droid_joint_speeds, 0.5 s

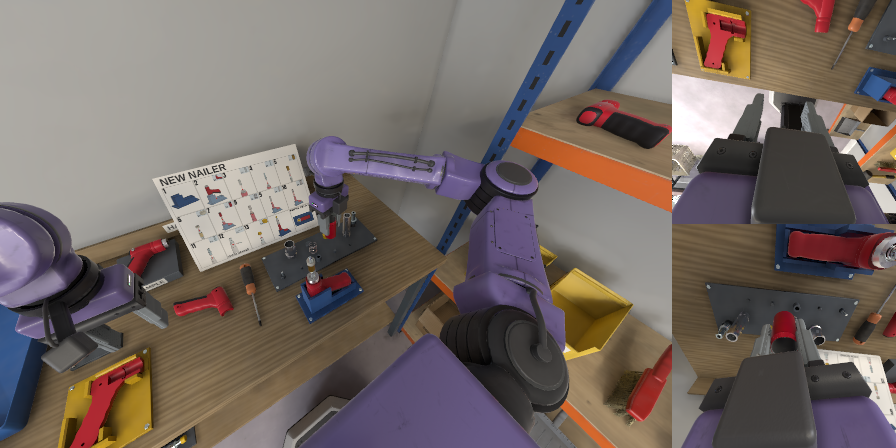R joints 106 63 81 109 -44 -113 -111, 479 -274 172, 1 0 -100, -24 97 -1, 33. L joints 142 43 59 119 -25 -98 90, 399 142 252, 2 1 -100, -6 -100 -1, 56. Torso joints 704. Base. Head -34 46. Camera 117 -46 622, 57 -39 -72, -57 -82 0

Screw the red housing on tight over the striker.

[0.29, -0.18, 0.15, 0.23, 0.54, -0.28, -0.40, 1.00, 0.00, 0.00, 0.00, 0.00, 0.00, 0.00, 0.00, 0.41, 0.000, 0.000, 0.000, 0.000, 0.00, 0.00]
